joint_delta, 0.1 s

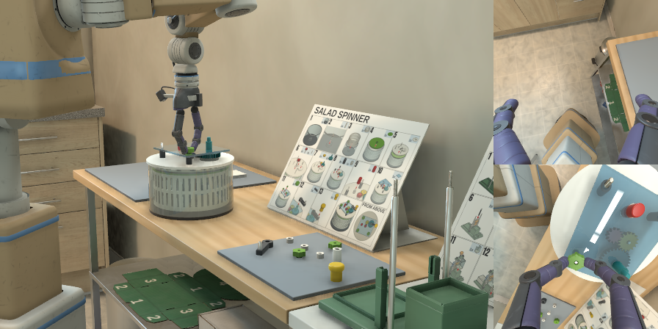R joints 97 40 -110 109 -73 -1 166, 364 -282 180, 1 0 -100, 99 -14 1, 20, tips 0 -18 146, 0 19 147. L joints 115 17 -126 116 -75 -9 -44, 419 272 251, 34 31 -89, 67 -74 0, 126, tips 0 95 133, 0 -94 134. Torso joints 635. Base. Camera -1196 -1069 500, 91 37 -21, 37 -93 -1

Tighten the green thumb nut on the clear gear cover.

R502501501501498501499508t500493500i500506500 Li500499499 B500500500
